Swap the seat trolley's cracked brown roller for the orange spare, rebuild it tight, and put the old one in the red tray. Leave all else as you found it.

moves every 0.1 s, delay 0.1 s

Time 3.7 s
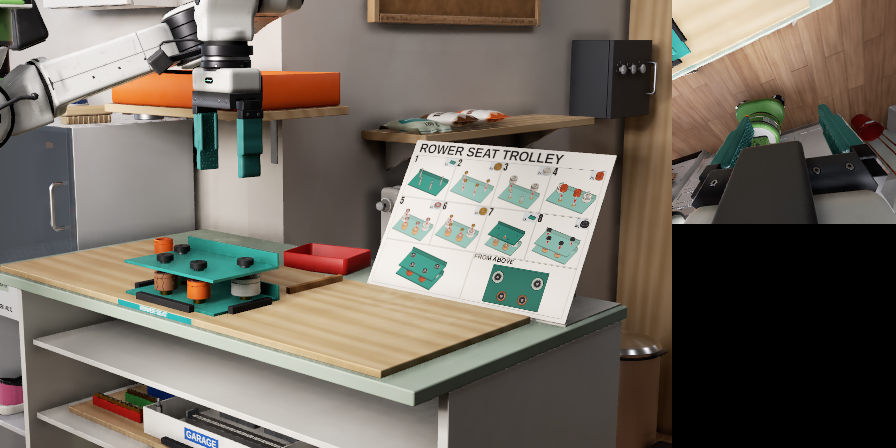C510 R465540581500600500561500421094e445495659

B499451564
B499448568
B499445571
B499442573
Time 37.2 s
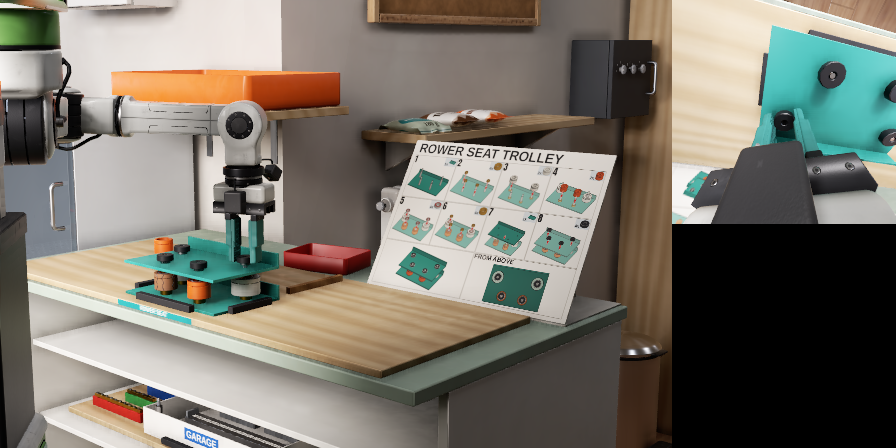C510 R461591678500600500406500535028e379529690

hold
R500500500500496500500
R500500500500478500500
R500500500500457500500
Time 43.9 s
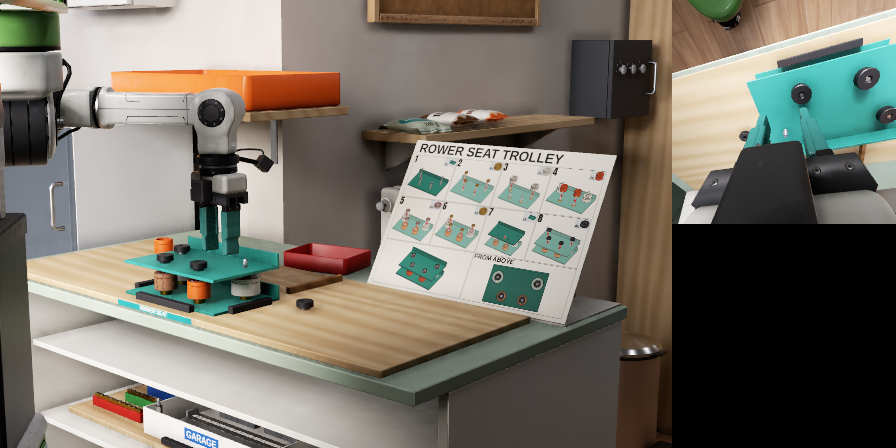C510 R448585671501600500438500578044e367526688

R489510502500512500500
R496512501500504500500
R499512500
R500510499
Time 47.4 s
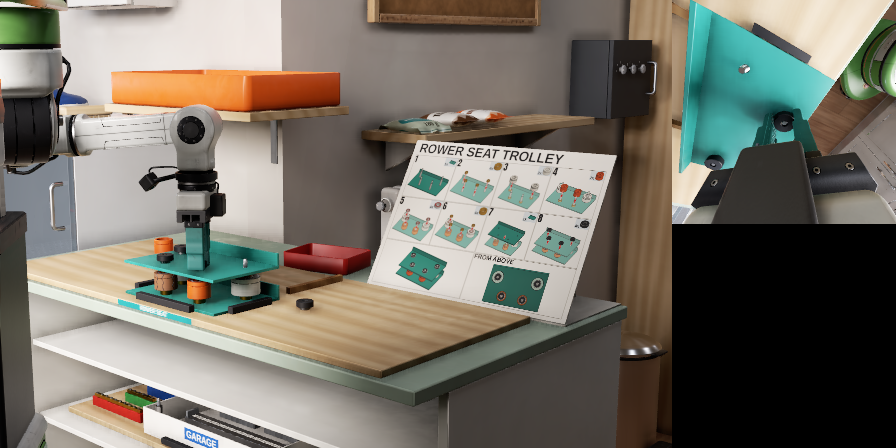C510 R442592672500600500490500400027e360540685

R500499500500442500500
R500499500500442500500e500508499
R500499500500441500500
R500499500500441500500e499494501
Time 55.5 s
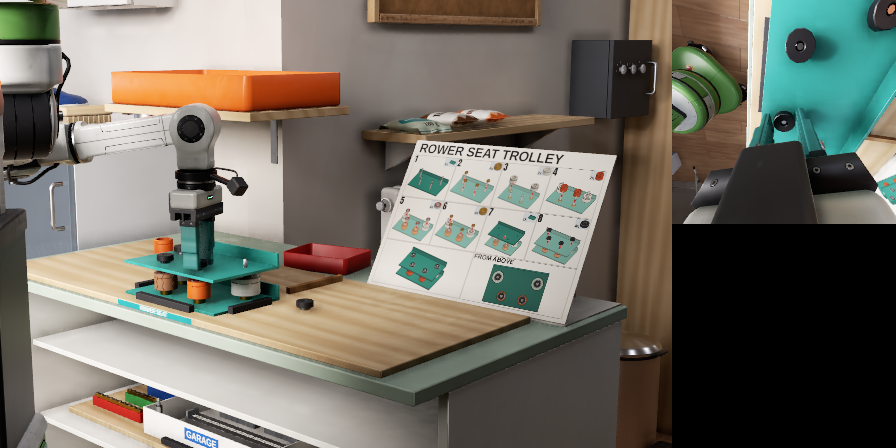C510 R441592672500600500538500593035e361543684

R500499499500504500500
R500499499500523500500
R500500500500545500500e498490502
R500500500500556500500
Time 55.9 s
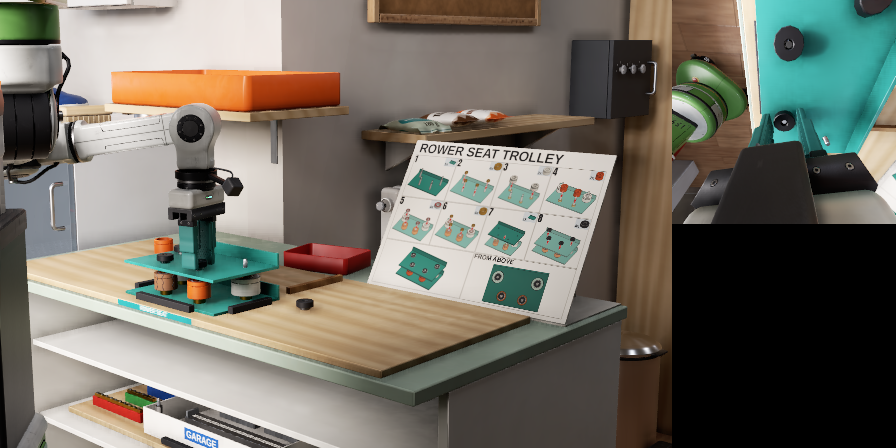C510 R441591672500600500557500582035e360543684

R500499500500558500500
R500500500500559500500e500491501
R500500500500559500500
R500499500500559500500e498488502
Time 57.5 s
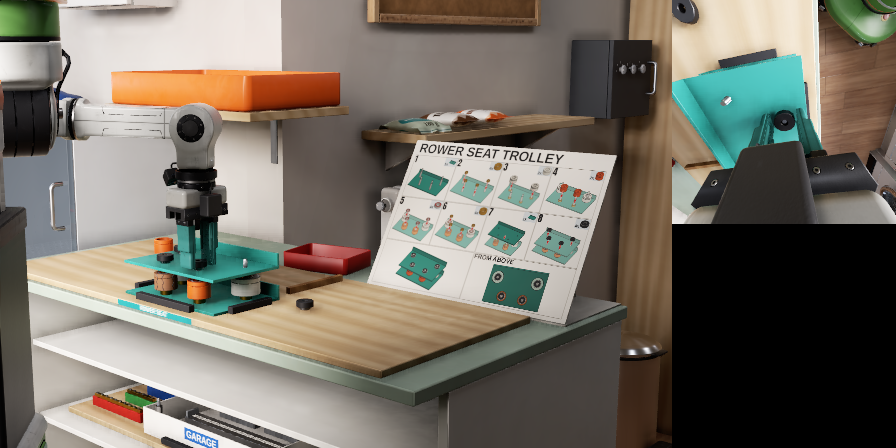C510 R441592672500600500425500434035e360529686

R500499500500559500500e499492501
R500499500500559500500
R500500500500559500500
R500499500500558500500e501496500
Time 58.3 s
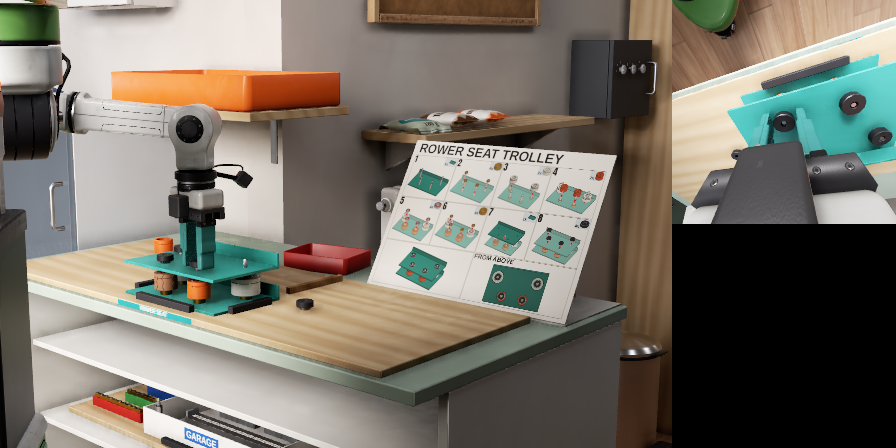C510 R441592672500600500443500582035e360525686

R500499500500514500500
hold
hold
hold
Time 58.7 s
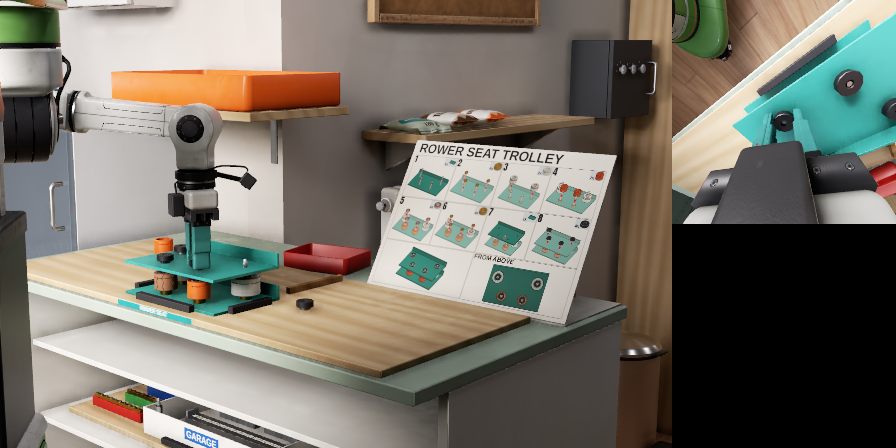C510 R441592672500600500462500592027e361525686

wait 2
R500499500500476500500
R500499500500453500500
R500499500500442500500e499502500
R500499500500442500500
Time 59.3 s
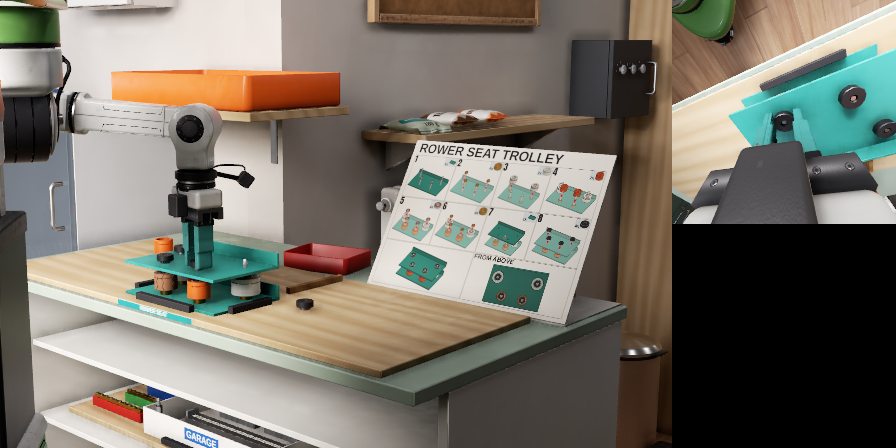C510 R441592672500600500442500582027e360526686

R500499500500441500500e500501500
R500499500500441500500
R500499500500441500500e500502500
R500499500500441500500
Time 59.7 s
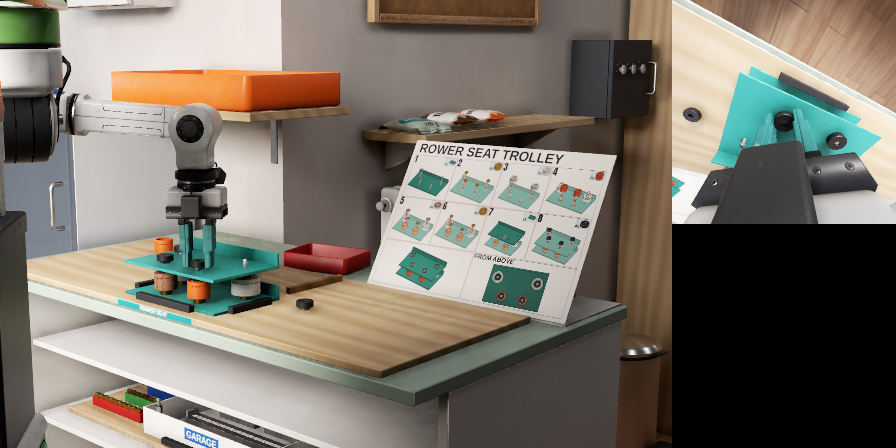C510 R441592672500600500401500511027e360527686

R500499500500441500500e500502500
R500499500500441500500
R500499500500442500500
R500499500500442500500e498503500
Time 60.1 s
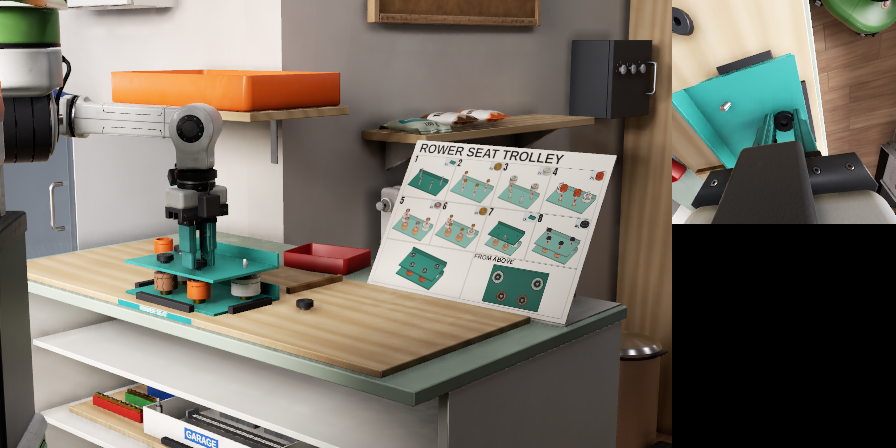C510 R441592672500600500433500425027e360528686

R500499500500441500500
R500499500500441500500
R500499500500441500500e499503500
R500499500500441500500
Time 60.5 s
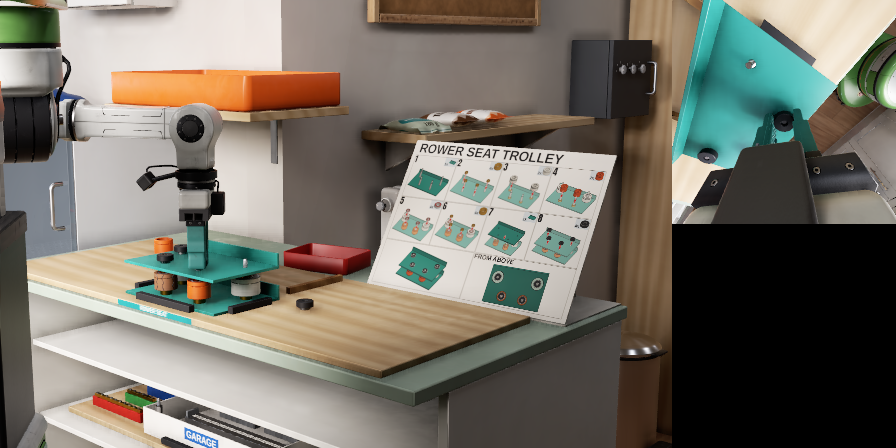C510 R441591672500600500501500400027e360531686

R500499500500441500500
R500499500500441500500e500507499
R500499500500441500500
R500499500500442500500e500505499
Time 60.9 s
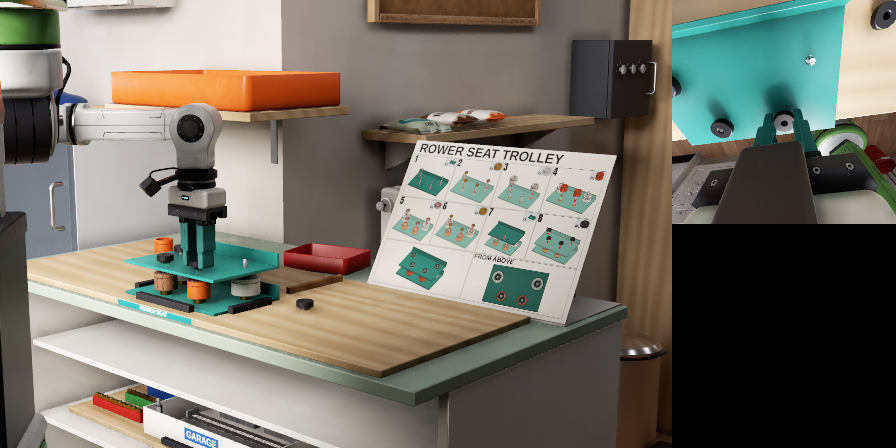C510 R441591672500600500582500443027e360533686

R500499500500442500500
R500499500500441500500e498503500
R500499500500441500500
R500499500500441500500
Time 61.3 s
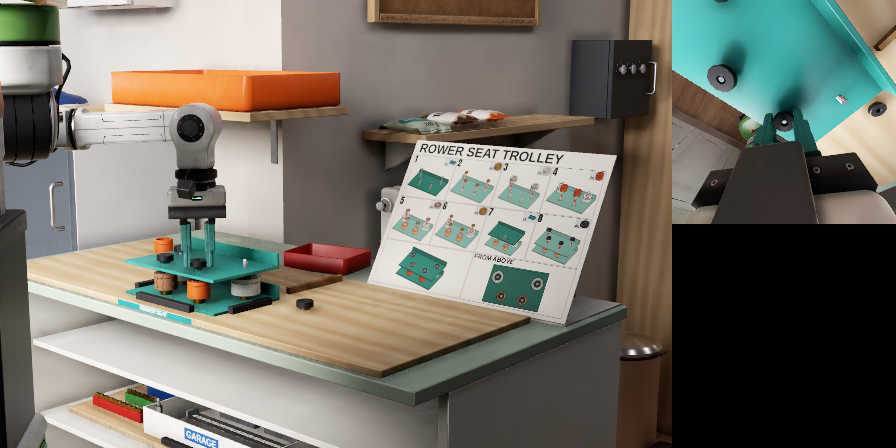C510 R441591672500600500597500523027e360535686

R500499500500441500500e500507499
R500499500500445500510
R500499500500465500508
R500499500500486500500
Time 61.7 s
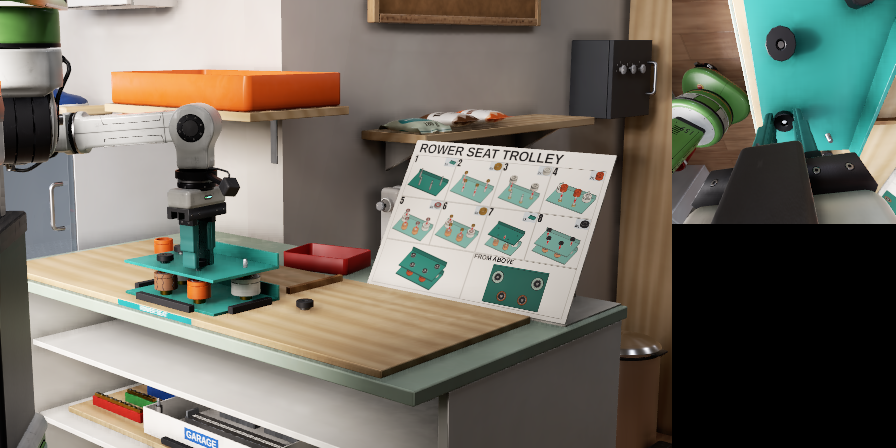C510 R441591672500600500549500587027e360538685

hold
hold
hold
R500500499500504500500
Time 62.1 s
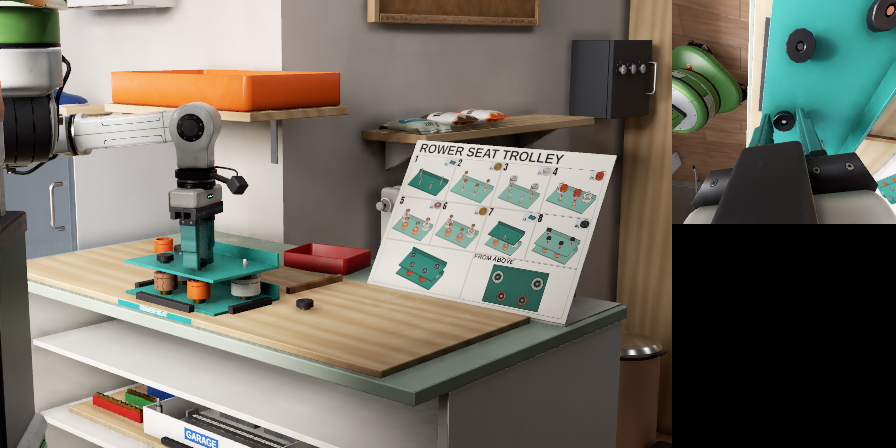C510 R441591672500600500538500593035e360539685

R500500499500524500500
R500500500500545500500e500492501
R500500500500556500500
R500499500500558500500e501491501
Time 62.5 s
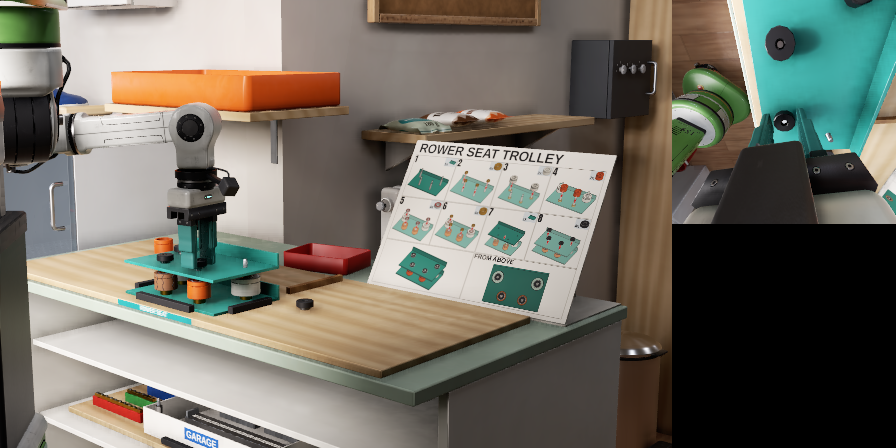C510 R441591672500600500565500576035e360538685

R500500500500559500500
R500500500500559500500e500491501
R500500500500559500500
R500499500500559500500
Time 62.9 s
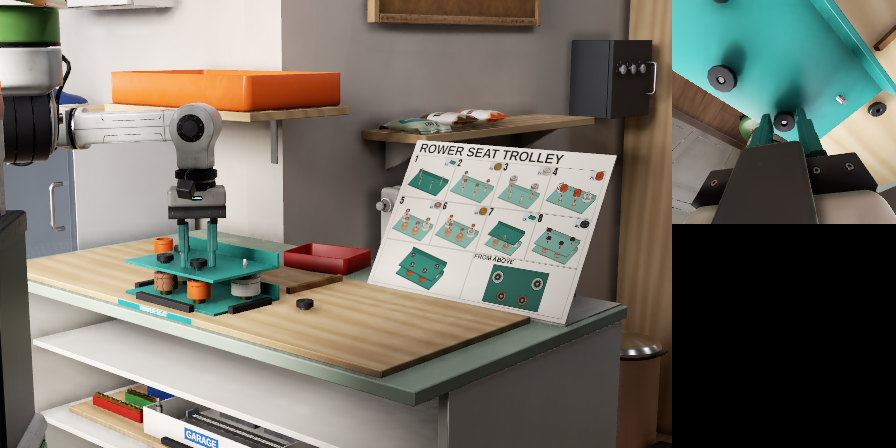C510 R441591672500600500600500502035e360534686

R500499499500559500500e499492501
R500499500500558500500
R500500500500558500500
R500500500500559500500e500496500
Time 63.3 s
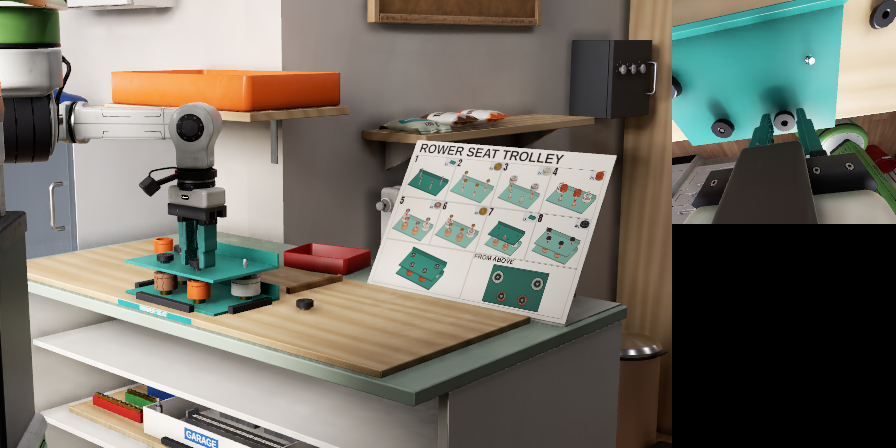C510 R441591672500600500568500426035e360531686

R500500499500559500500
R500499500500559500500e499492501
R500500500500559500500
R500499500500558500500e500494500
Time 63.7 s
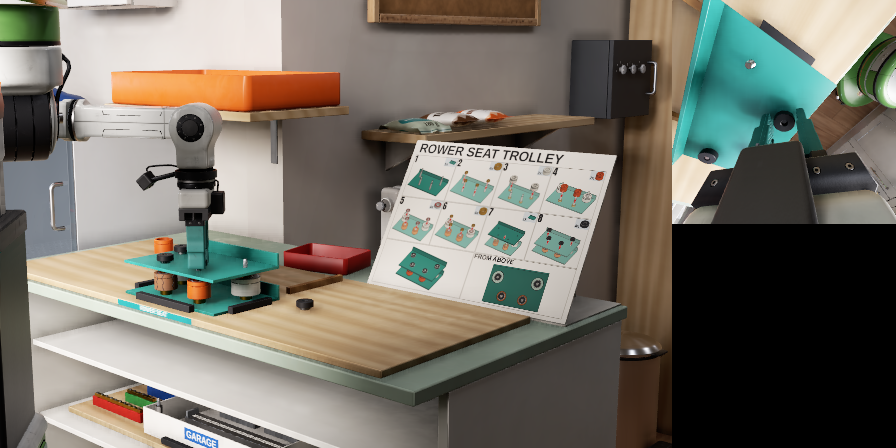C510 R441591672500600500489500401035e360530686

R500499499500558500500
R500500500500559500500
R500501500500559500500e500497501
R500499500500559500500
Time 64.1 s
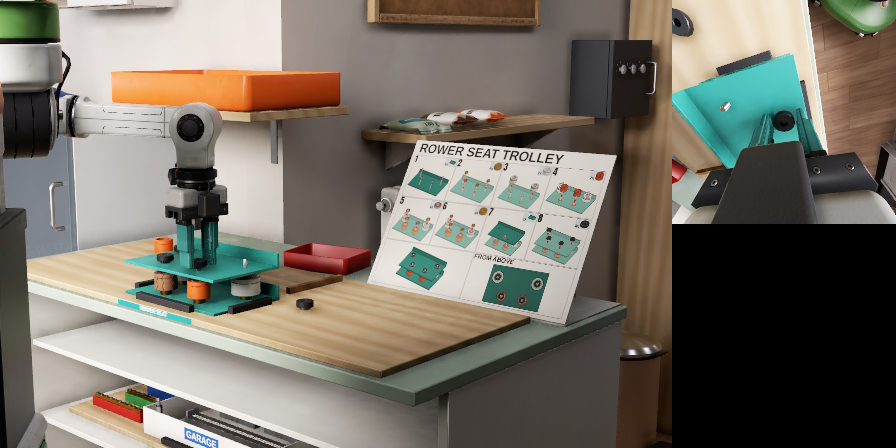C510 R441591672500600500419500442035e360528686

R500499499500559499500e500496499
R501499500500558499500
R500501500500558500500
R500501500500559500500e501496501
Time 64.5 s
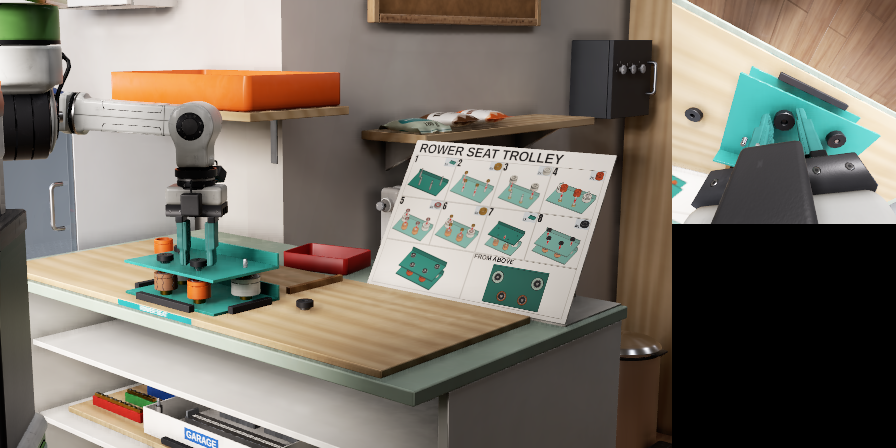C510 R441591672500600500402500522035e360526686

R500499500501559500500
R500499500500555500480
R500499500500535500500
R500500500500514500500
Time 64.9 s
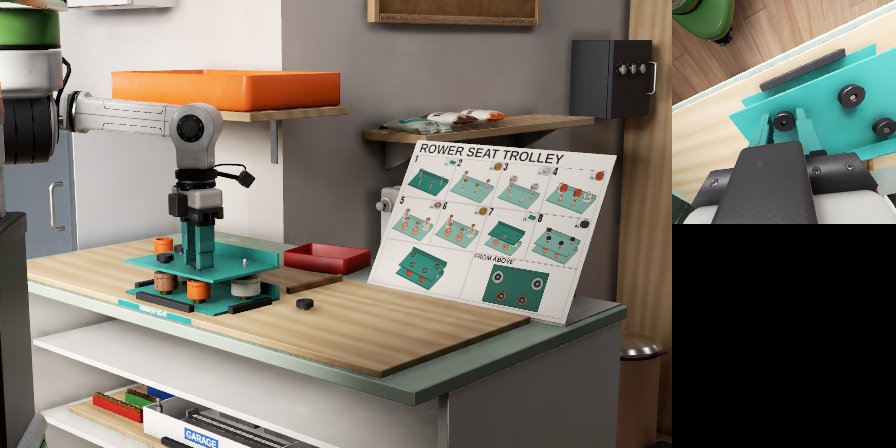C510 R442591672500600500451500587035e361525687

hold
hold
hold
hold
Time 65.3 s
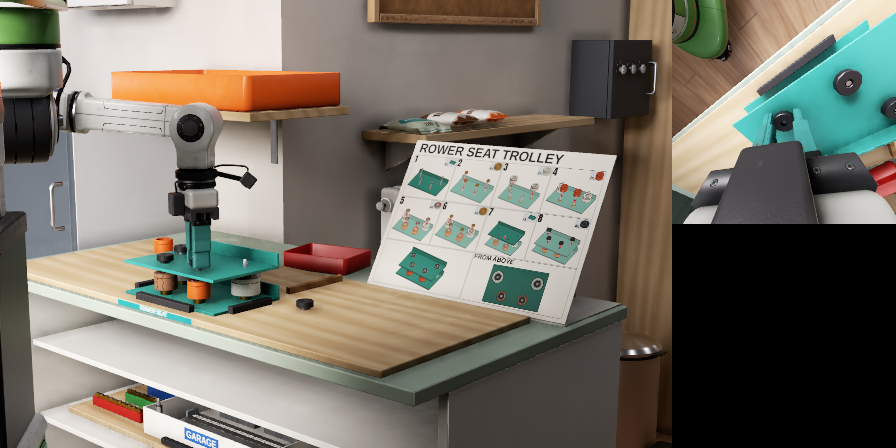C510 R441591672500600500462500592027e361525687

hold
R500499500500476500500e500499500
R500499500500453500500
R500499500500442500500e499502500
R500499500500441499500
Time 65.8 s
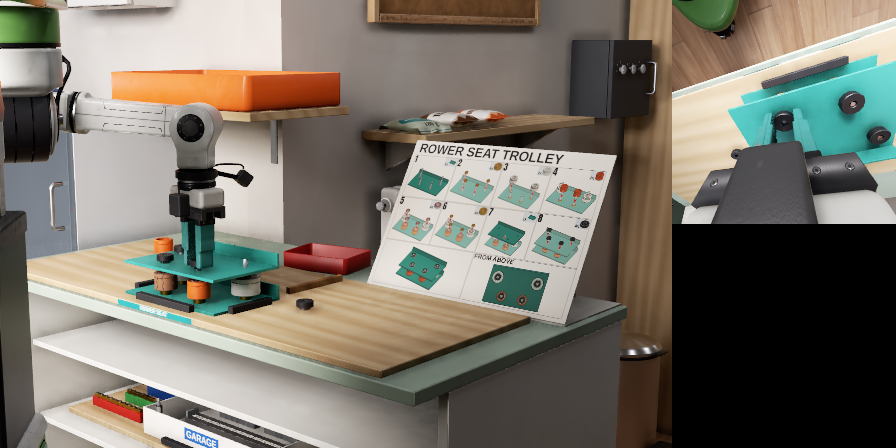C510 R441591672500600500434500575027e361525687

R500499500500441500500e499501500
R500499500500441500500
R500499500500441499500e499503499
R500499500500442500500
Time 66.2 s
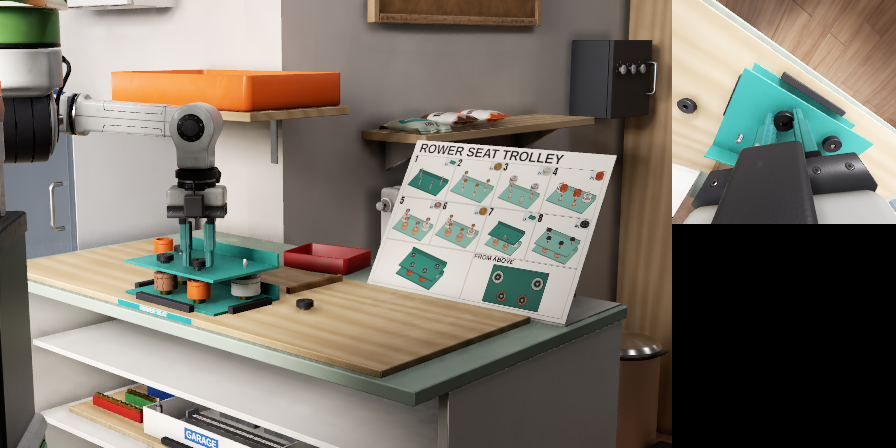C510 R441591672500600500401500490027e361527686

R500499500500442500500e498501500
R500499500500441500500
R500499500500441500500
R500499500500441500500e498503500
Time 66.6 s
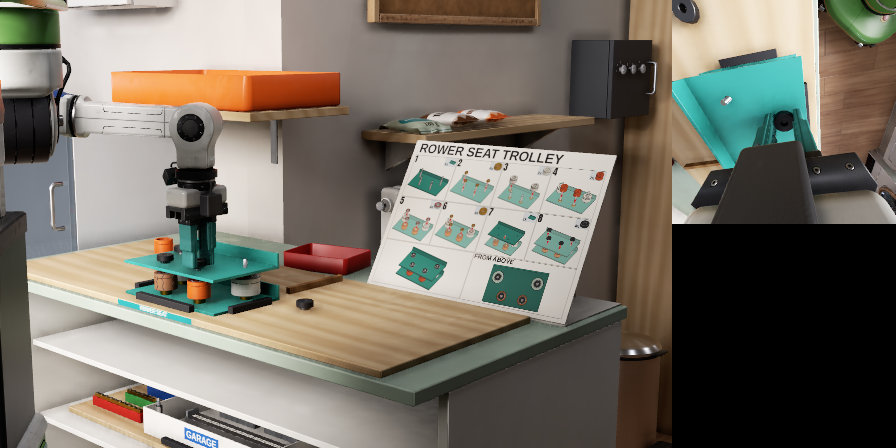C510 R441591672500600500433500426027e360528686

R500499500500441500500
R500499500500441500500
R500499500500441500500
R500499500500441500500e501504499
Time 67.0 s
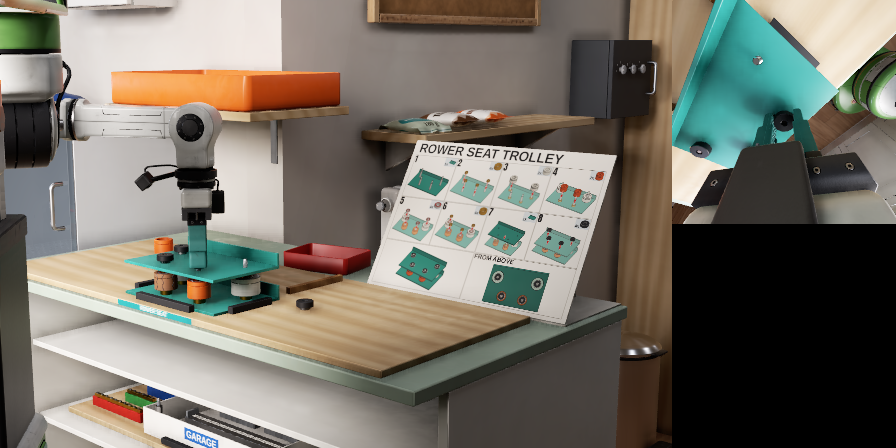C510 R441591672500600500522500402027e360530686

R500499500500442500500
R500499500500442500500e500504499
R500499500500441500500
R500499500500441500500e499502500
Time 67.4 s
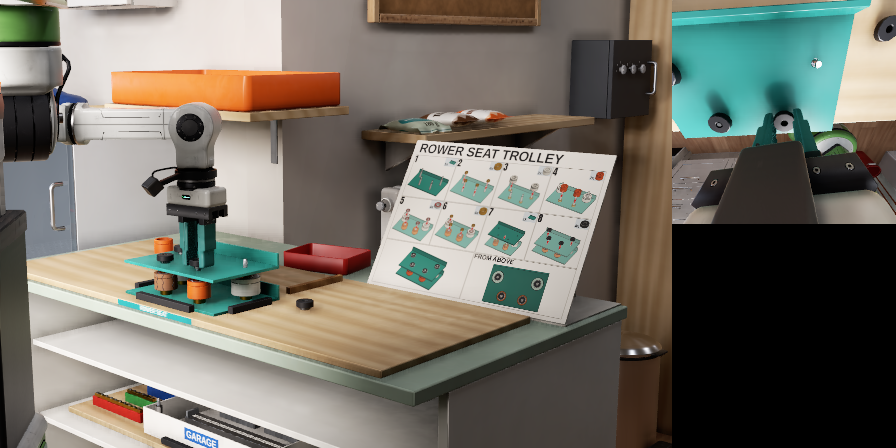C510 R441591672500600500587500451027e360532686

R500499500500441500500
R500499500500441500500
R500499500500441500500e501508499
R500499500500441500500
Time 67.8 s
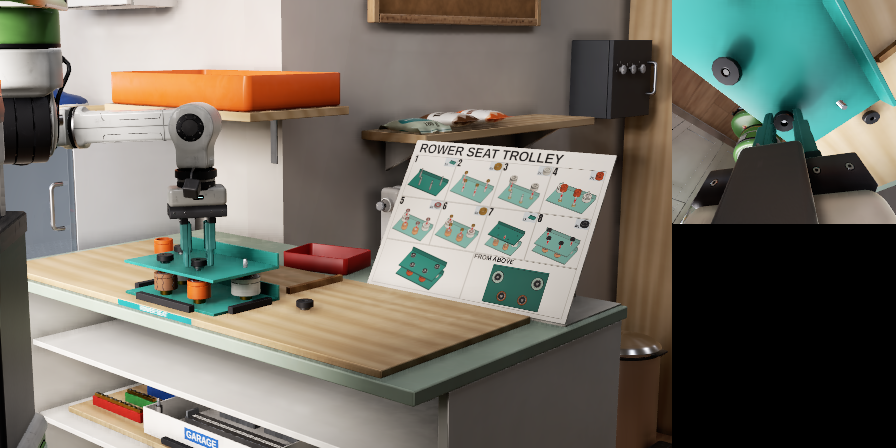C510 R441591672500600500594500533027e360535686

R500499500500441500500e501506499
R500499500500445500510
R500499500500465500508
hold
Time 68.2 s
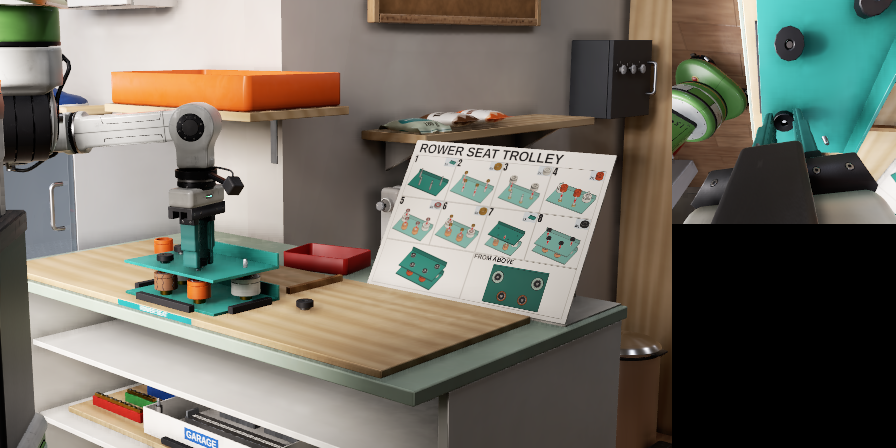C510 R441591672500600500542500591027e360538685

R500499500500498500500
R500500499500504500500
R500500499500524500500e500494501
R500500500500545500500
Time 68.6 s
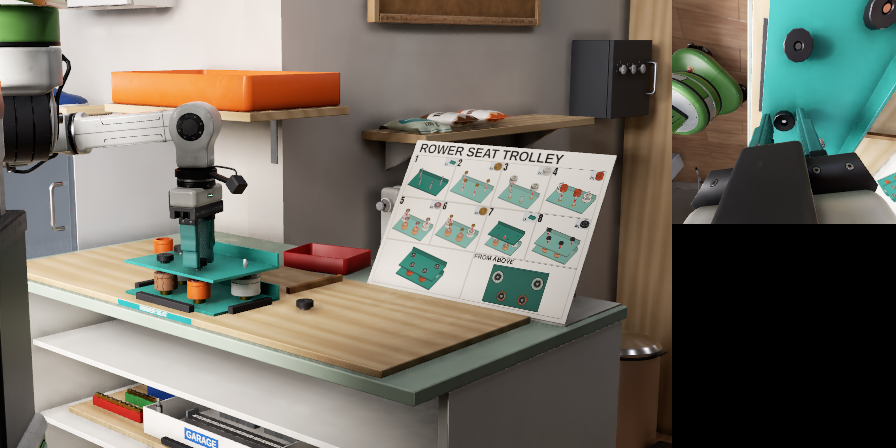C510 R441591672500600500543500590035e360538685

R500500500500557500500e501492501
R500500500500559500500
R500499499500560500500e500491501
R500499500500560500500
